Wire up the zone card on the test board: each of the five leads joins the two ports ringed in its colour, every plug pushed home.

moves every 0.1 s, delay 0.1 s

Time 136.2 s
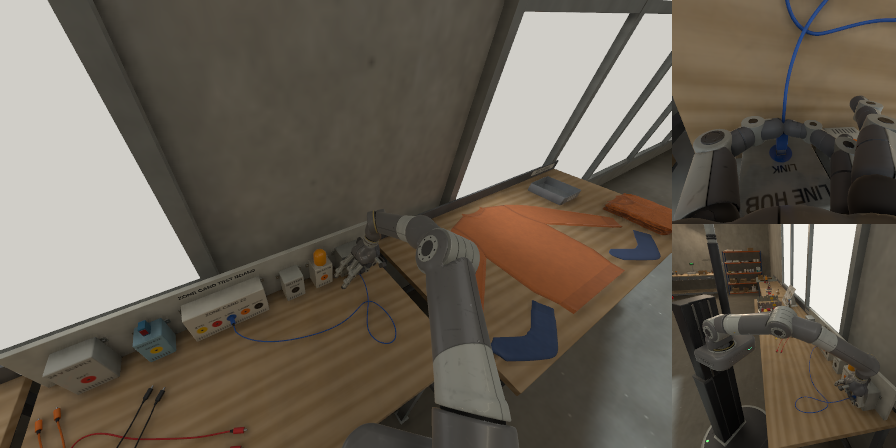C539 R524711424479598494417479448000t500487658i530595677m500508660r470595677e559598343

hold
hold
R497499503
R496500504
R496500506
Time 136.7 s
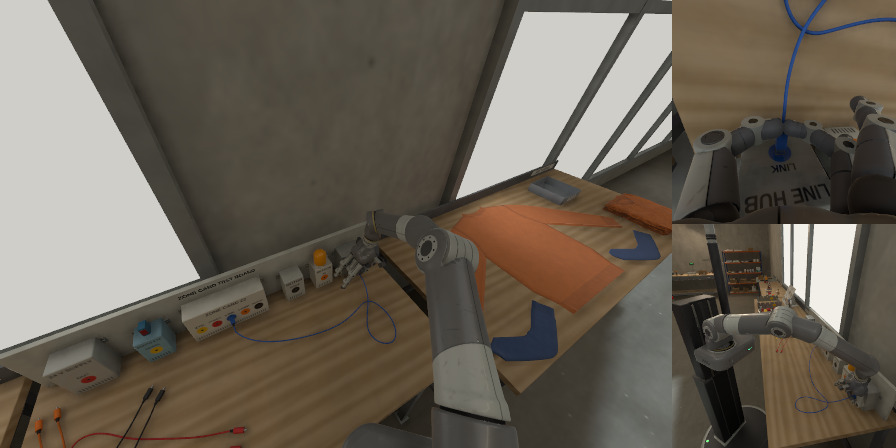C539 R523711424479598493417479448000t500487658i530595677m500508660r470595677e558599343

R495498508
hold
hold
hold
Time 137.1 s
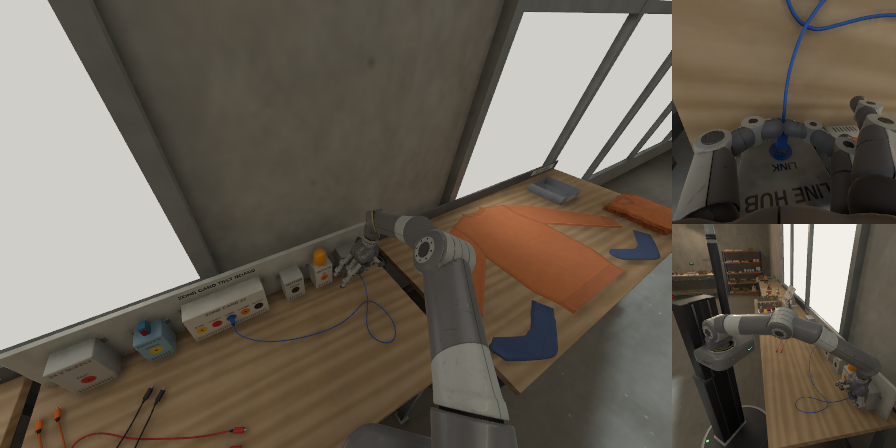C539 R523712425479598494417479448000t500487658i530595677m500508660r470595677e557600344

R494498507
R492498509
hold
hold
hold
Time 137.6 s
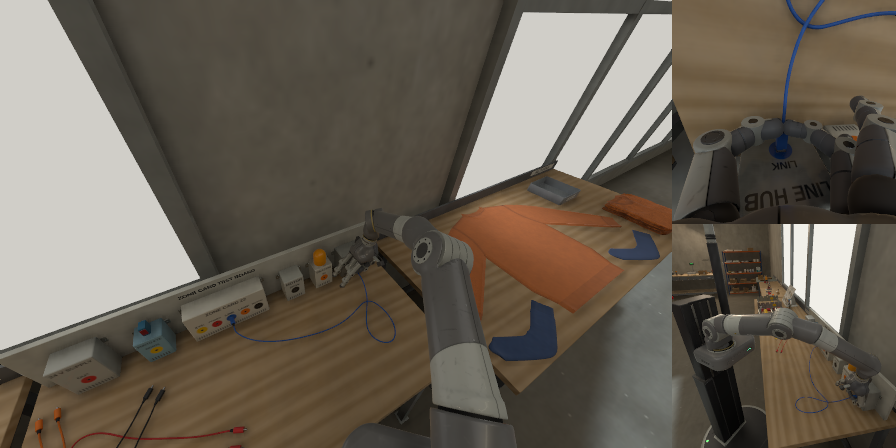C539 R522711426479598493417479448000t500487658i530595677m500509660r470595677e556601345

R493499507
hold
R492499508
R491500509
R490501508
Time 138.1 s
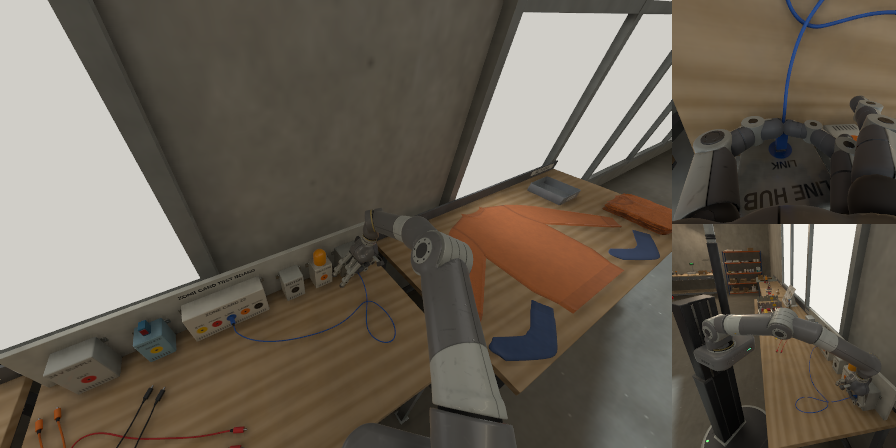C539 R522711426479598493417479449000t500487658i530595677m500509660r470595677e556601345

R490502508
R491503508
R492504509
R492503510
R494501510
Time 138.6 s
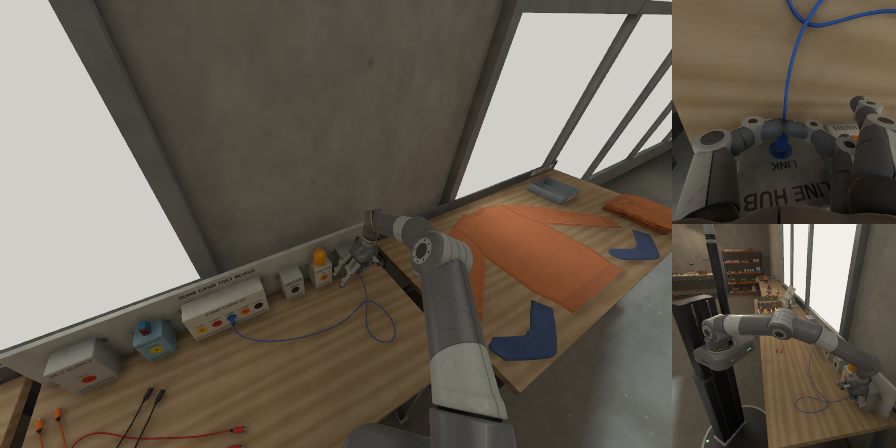C539 R522712427479598494417479449000t500488657i530595677m500509660r470595677e556601345

R493501509
R491501508
hold
hold
